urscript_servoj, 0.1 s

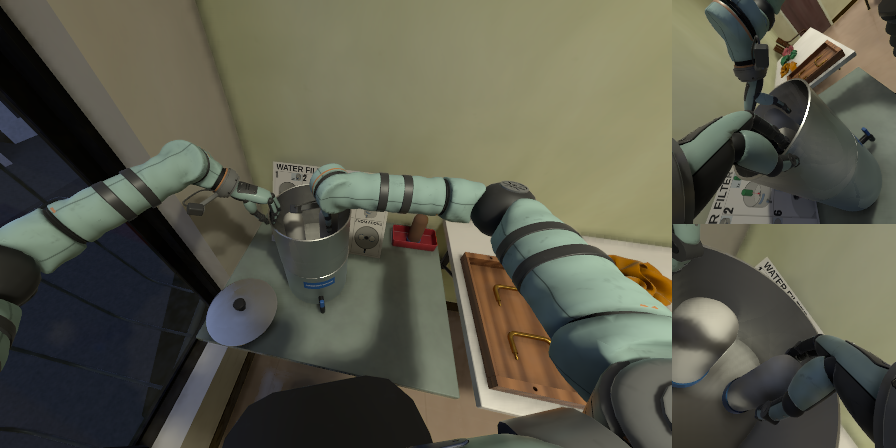R joints 75 38 -68 100 76 -105 119, 529 -64 294, 0 0 -100, 99 -16 0, 63, tips 12 1 104, 17 77 105, 4 77 106. L joints 70 49 -58 84 133 -73 -31, 511 86 329, 0 -14 -99, -1 99 -14, 0, tips 14 -33 104, 18 -46 105, 3 -44 106. Torso joints 318. Base. Camera 104 -12 728, 67 -11 -73, -16 -99 1
servoj([1.3048, 0.6548, -1.1940, 1.7397, 1.3213, -1.8408, 2.0734]) # right
rq_move(55) # right
set_thumb([0.012, 0.001, 0.104]) # right
set_index([0.017, 0.077, 0.105]) # right
set_middle([0.004, 0.077, 0.106]) # right
servoj([1.2155, 0.8576, -1.0119, 1.4625, 2.3270, -1.2737, -0.5358]) # left
rq_move(254) # left
set_thumb([0.014, -0.033, 0.104]) # left
set_index([0.018, -0.046, 0.105]) # left
set_middle([0.003, -0.044, 0.106]) # left
set_torso([0.318])
set_base([0.000, 0.000, 0.0000])

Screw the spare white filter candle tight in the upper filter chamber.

servoj([1.3066, 0.6616, -1.1866, 1.7451, 1.3222, -1.8263, 2.0397]) # right
rq_move(56) # right
set_index([0.017, 0.077, 0.106]) # right
set_middle([0.004, 0.077, 0.105]) # right
servoj([1.2217, 0.8670, -1.0081, 1.4695, 2.3361, -1.2818, -0.5278]) # left
rq_move(245) # left
set_thumb([0.014, -0.031, 0.103]) # left
set_index([0.018, -0.048, 0.104]) # left
set_middle([0.003, -0.045, 0.105]) # left
set_base([0.000, 0.000, 0.0003])
